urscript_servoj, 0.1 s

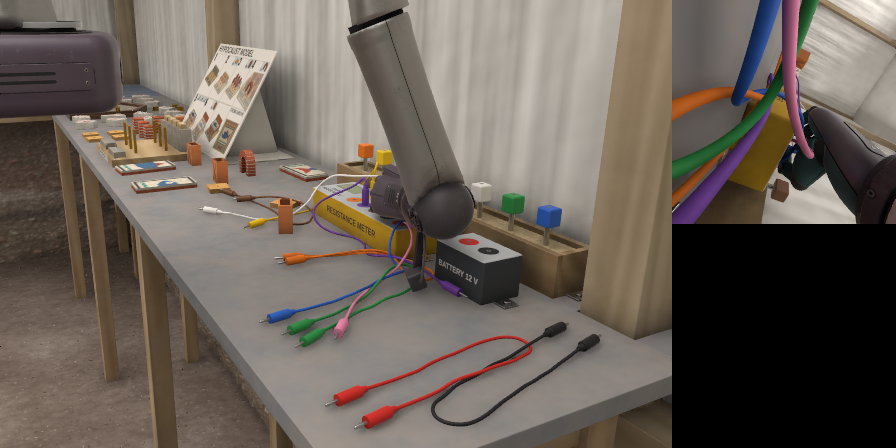R joints 21 88 -5 71 -96 -87 -57, 589 11 63, 78 57 -26, -57 82 6, 0, tips 13 37 106, 18 56 109, 7 45 62, -10 44 56, -22 42 50. Torso joints 869. Base. Camera 28 -824 352, 43 85 -31, 89 -45 1
servoj([0.3669, 1.5284, -0.0851, 1.2407, -1.6759, -1.5186, -1.0031])
rq_move(255)
set_thumb([0.013, 0.037, 0.106])
set_index([0.018, 0.056, 0.109])
set_middle([0.007, 0.045, 0.062])
set_ring([-0.010, 0.044, 0.056])
set_little([-0.022, 0.042, 0.050])
set_torso([0.869])
set_base([0.000, 0.000, 0.0000])

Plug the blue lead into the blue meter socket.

servoj([0.3681, 1.5583, -0.0863, 1.2040, -1.6750, -1.5108, -0.9959])
set_thumb([0.021, 0.060, 0.089])
set_index([0.024, 0.032, 0.090])
set_middle([0.007, 0.045, 0.063])
set_little([-0.021, 0.042, 0.050])
set_torso([0.868])
set_base([0.000, 0.000, -0.0003])
